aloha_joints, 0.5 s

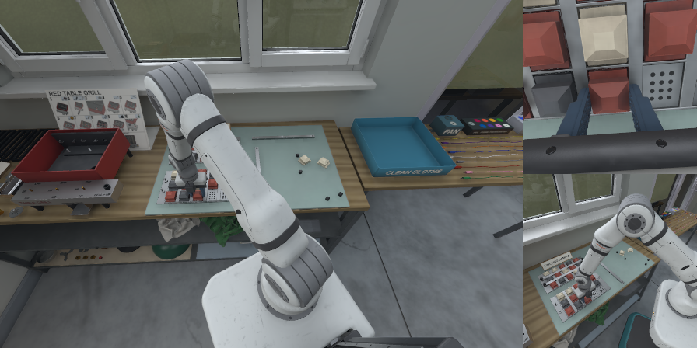R joints -16 48 108 0 24 41, 547 137 35, 0 0 -100, -41 -91 0, 39. Torso joints 549. Base. Head -27 52. Camera -9 116 793, 55 -28 -79, -46 -89 0
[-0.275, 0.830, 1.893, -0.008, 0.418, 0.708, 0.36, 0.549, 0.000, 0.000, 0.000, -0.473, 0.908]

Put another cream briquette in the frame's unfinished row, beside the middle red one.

[-0.273, 0.809, 1.900, -0.007, 0.432, 0.705, 0.49, 0.549, 0.000, 0.000, 0.000, -0.472, 0.907]
